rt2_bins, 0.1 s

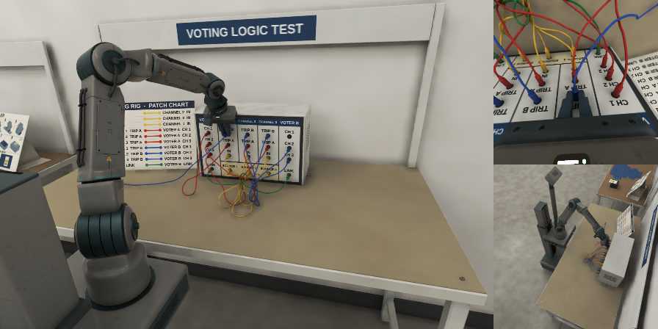R 647 -79 204, 51 2 -86, -2 100 1, 10. Base. Camera -414 -493 544, 88 28 -39, 29 -96 -4

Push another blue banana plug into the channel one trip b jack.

0 128 128 128 128 129 128 191 128 128 128
